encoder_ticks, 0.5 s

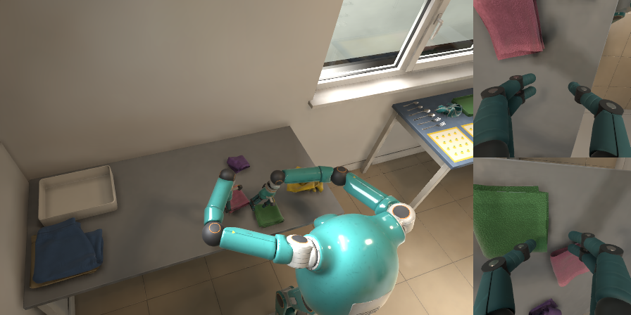R joints 89 6 -73 67 83 -70 -14, 417 206 88, -1 30 -95, -3 95 30, 50, tips 0 -34 146, 12 33 147, -12 33 147. L joints 65 82 -57 100 -88 87 -146, 439 388 149, -1 1 -100, -100 -1 1, 51, tips 0 34 145, 12 -33 147, -12 -34 147. Torso joints 486. Base. Camera -400 710 1567, 60 -26 -76, -32 -95 7
3057,2113,1216,2815,2989,1251,1885,50,0,-34,146,12,33,147,-12,33,147,2787,2982,1395,3190,1043,3034,389,51,0,34,145,12,-33,147,-12,-34,147,486,0,0,2048

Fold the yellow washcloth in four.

3059,2109,1216,2811,2989,1250,1886,50,0,-34,146,12,34,146,-12,34,147,2784,2986,1396,3190,1044,3032,385,50,0,34,145,12,-34,146,-12,-33,147,486,34,-49,2047
